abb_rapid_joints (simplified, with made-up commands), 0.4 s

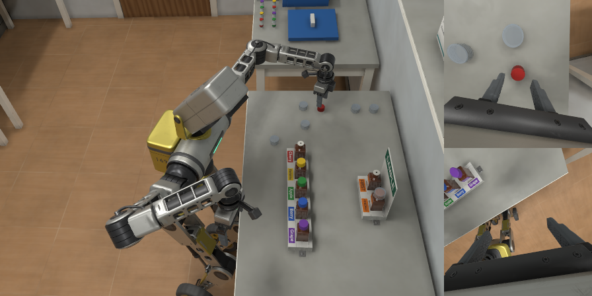R joints 1 122 35 117 -44 101 -138, 281 -290 326, 0 0 -100, 0 -100 0, 110. L joints 81 90 -87 84 -90 85 -15, 357 566 58, 0 0 -100, 17 98 0, 52. Torso joints 391. Base. Camera 588 -893 1469, -30 58 -76, 92 37 -8
T_ROB_R: MoveAbsJ [1.0,122.4,34.6,117.2,-44.2,101.2,-137.9], v10, fine, tool0;
T_ROB_R: g_MoveTo 110.0;
T_ROB_L: MoveAbsJ [81.4,89.6,-86.6,84.4,-89.5,84.6,-15.2], v10, fine, tool0;
T_ROB_L: g_MoveTo 51.9;
Set_torso [391.2];
Set_base [0.0,0.0,0.0];

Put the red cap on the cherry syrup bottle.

T_ROB_L: MoveAbsJ [77.3,88.5,-89.2,83.2,-88.9,78.1,-15.4], v100, fine, tool0;
